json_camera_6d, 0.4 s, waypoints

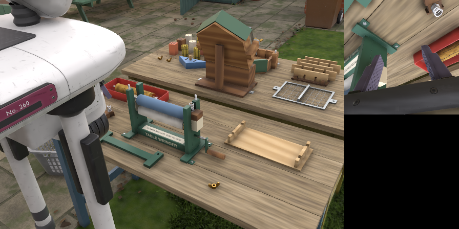R -294 -99 1460, 40 68 62, -42 -46 78, 64. Base. Camera 1636, -6 -84 -53
{"arm": {"position": [-0.294, -0.099, 1.460], "rotation": [-0.813, 0.574, -0.100, -0.421, -0.460, 0.781], "gripper": 0.064}, "base": [0.000, 0.000, 0.000]}

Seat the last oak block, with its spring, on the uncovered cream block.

{"arm": {"position": [-0.348, -0.039, 1.580], "rotation": [-0.684, 0.720, -0.121, -0.561, -0.412, 0.718], "gripper": 0.064}, "base": [0.000, 0.000, 0.000]}
